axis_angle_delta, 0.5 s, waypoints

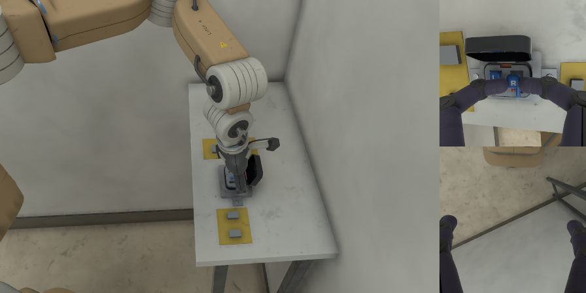R 284 1 330, 0 0 -100, 0 100 0, 126, tips 0 -74 146, 0 74 147. L 327 521 46, 9 25 -96, 49 -85 -18, 10, tips 0 14 130, 0 -13 130. Base. Camera 460 62 688, -25 60 -76, 90 43 5

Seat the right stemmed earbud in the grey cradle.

right position: 0.0 0.0 0.0
left position: 0.1 -0.2 -0.9; rotation: 0.98 0.03 -0.19 4.4; gripper: 0.0; thumb: 0.0 -0.2 -0.1; index: 0.0 0.3 -0.2
base: 0.0 0.0 0.0
